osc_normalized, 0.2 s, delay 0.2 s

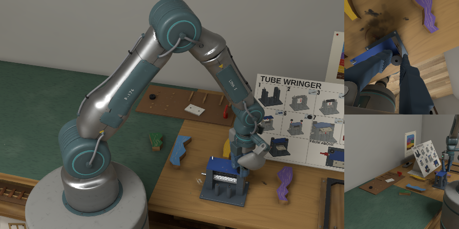R 394 -311 123, 1 0 -100, -49 -87 0, 24. Base. Camera -662 -732 1238, 66 43 -62, 52 -85 -3

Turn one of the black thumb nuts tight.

[0.004, -0.001, 0.000, 0.003, 0.004, -0.007, 0.13, 0.000, 0.000, 0.000]
